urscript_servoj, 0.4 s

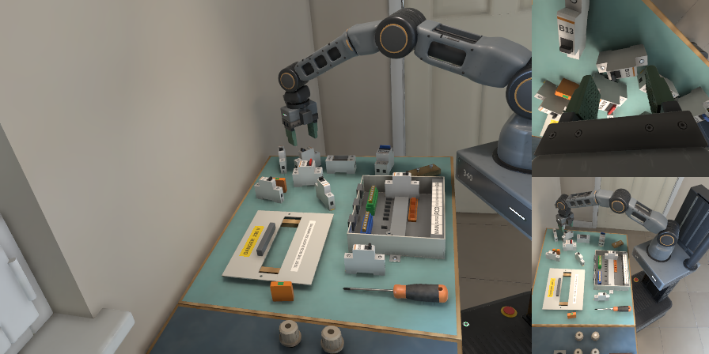R joints 48 64 54 0 63 26, 468 -454 109, 0 0 -100, -96 -27 0, 61. Torso joints 547. Base. Camera 747 798 703, -10 -87 -49, -97 20 -16
servoj([0.8389, 1.1091, 0.9385, 0.0005, 1.0995, 0.4594])
rq_move(89)
set_torso([0.547])
set_base([0.000, 0.000, 0.0000])

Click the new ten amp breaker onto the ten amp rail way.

servoj([0.8417, 1.1207, 0.9313, 0.0068, 1.0926, 0.4498])
set_base([0.000, 0.000, 0.0002])
